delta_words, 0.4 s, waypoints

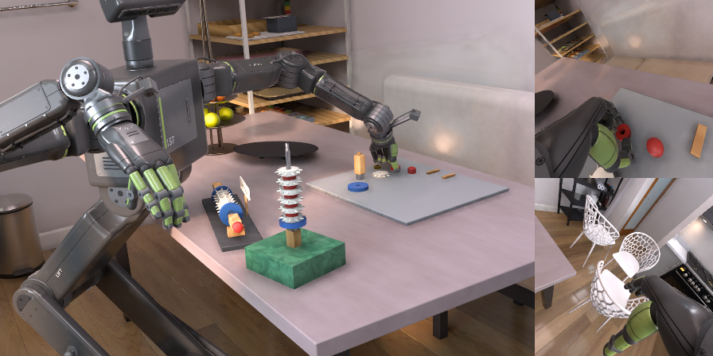R -199 337 951, 0 100 0, 76 0 -65, 96, tips 15 -12 123, 21 106 124, 4 106 125, -13 107 122, -28 104 102. L 334 598 1871, 24 97 -1, -3 0 -100, 13, tips 17 -25 106, 18 -64 108, 7 -43 75, -10 -40 66, -21 -39 59. Base. Camera 604, -2 30 95, 100 8 0

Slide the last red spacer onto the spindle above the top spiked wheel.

R right 0 L right 0 close 13t501495499i501505498m500500495r500500496l500500497 B500500500
